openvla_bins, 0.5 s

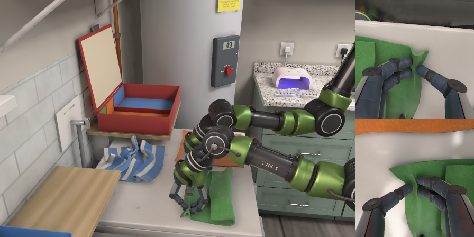R 62 186 1051, -1 90 43, 99 7 -12, 8, tips 0 -12 142, 12 14 144, -12 13 144. L 32 255 901, -1 90 43, -99 -7 12, 7, tips 0 11 141, 12 -13 144, -12 -12 144. Base. Camera 628, 1 -91 -42

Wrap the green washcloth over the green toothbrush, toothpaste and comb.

131 129 128 128 128 128 0 128 131 128 128 125 128 128 125 128 132 129 128 128 128 128 0 128 125 128 128 131 128 128 131 128 128 128 128
